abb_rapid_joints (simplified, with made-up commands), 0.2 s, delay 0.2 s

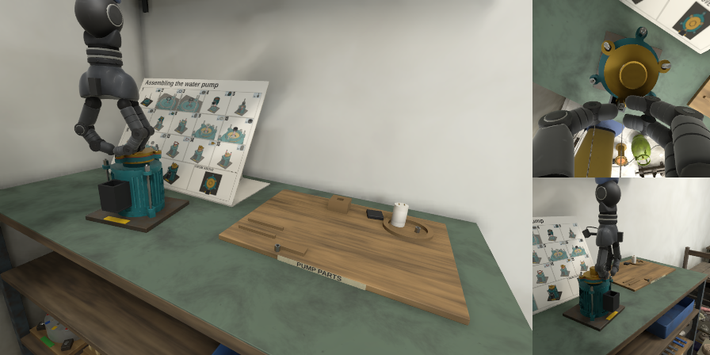R joints 92 26 -115 115 -68 -8 -103, 621 -62 162, 0 0 -100, 17 -98 0, 8, tips 0 -16 158, 15 15 160, -15 13 159. Torso joints 899. Base. Camera 141 -498 303, 93 20 -30, 22 -97 4
MoveAbsJ [92.2,26.1,-114.6,114.7,-67.6,-8.0,-103.4], v10, fine, tool0;
g_MoveTo 7.8;
Set_thumb [0.0,-16.0,158.4];
Set_index [15.2,15.0,160.1];
Set_middle [-15.2,13.4,158.8];
Set_torso [898.6];
Set_base [0.0,0.0,0.0];

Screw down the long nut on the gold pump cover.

MoveAbsJ [93.0,26.0,-116.0,114.5,-66.3,-7.5,-123.8], v30, fine, tool0;
g_MoveTo 0.0;
Set_thumb [0.0,-13.9,158.6];
Set_index [15.2,8.9,160.1];
Set_middle [-15.2,9.2,160.3];
Set_base [0.1,-0.1,0.0];
